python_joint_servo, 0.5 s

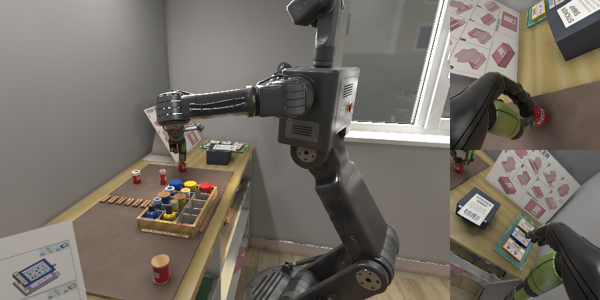R joints 54 84 -40 127 -97 68 -161, 402 -302 1050, -1 -1 -100, 92 40 -1, 96, tips 15 -12 123, 21 106 124, 4 106 125, -13 107 122, -28 104 102. L joints 84 41 -106 86 86 -33 1, 556 137 866, -1 -1 -100, -70 72 0, 13, tips 15 -33 124, 24 -59 125, 7 -62 125, -10 -40 62, -21 -39 56. Torso joints 438. Base. Camera -265 911 1301, 57 -76 -33, -80 -60 0
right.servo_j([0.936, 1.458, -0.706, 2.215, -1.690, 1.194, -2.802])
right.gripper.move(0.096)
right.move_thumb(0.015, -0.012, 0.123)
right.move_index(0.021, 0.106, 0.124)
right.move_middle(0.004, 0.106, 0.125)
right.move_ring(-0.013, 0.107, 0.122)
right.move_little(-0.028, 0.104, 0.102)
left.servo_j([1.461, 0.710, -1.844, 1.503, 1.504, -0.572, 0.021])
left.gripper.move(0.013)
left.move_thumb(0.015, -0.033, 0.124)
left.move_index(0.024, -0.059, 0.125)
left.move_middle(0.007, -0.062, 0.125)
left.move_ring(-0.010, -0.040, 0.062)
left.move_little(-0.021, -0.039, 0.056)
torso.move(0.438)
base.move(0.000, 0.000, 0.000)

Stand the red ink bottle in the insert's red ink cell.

right.servo_j([0.926, 1.464, -0.712, 2.220, -1.698, 1.179, -2.800])
left.servo_j([1.562, 0.906, -1.828, 1.723, 1.535, -0.661, -0.003])
left.gripper.move(0.000)
left.move_thumb(0.016, -0.046, 0.120)
left.move_index(0.022, -0.052, 0.123)
left.move_middle(0.005, -0.055, 0.123)
left.move_ring(-0.010, -0.040, 0.059)
left.move_little(-0.021, -0.040, 0.053)
torso.move(0.442)
